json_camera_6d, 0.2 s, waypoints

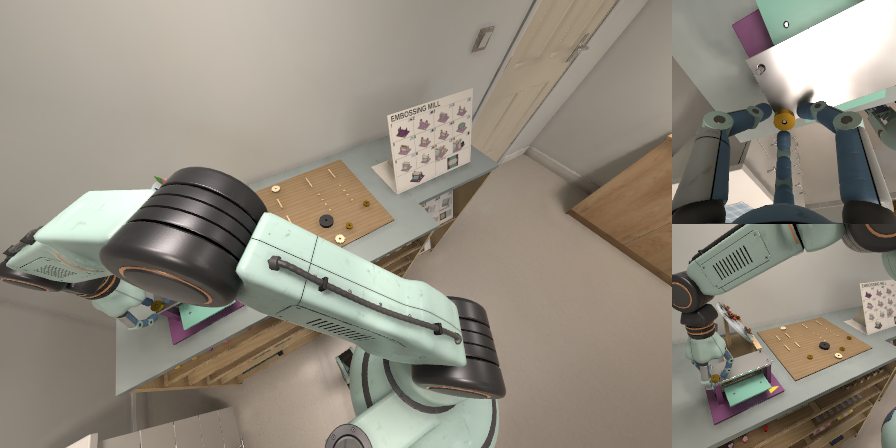R -444 201 551, 0 57 82, 93 29 -20, 34, tips 0 -25 147, 22 13 146, -22 12 146. Base. Camera 691, 0 -57 -82
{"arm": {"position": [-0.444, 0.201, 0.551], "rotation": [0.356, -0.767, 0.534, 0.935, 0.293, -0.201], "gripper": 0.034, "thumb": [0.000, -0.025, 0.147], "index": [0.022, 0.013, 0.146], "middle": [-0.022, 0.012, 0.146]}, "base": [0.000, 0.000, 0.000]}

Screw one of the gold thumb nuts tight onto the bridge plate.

{"arm": {"position": [-0.444, 0.201, 0.551], "rotation": [0.356, -0.769, 0.531, 0.935, 0.289, -0.208], "gripper": 0.026, "thumb": [0.000, -0.020, 0.147], "index": [0.019, 0.011, 0.146], "middle": [-0.019, 0.010, 0.146]}, "base": [0.000, 0.000, 0.000]}
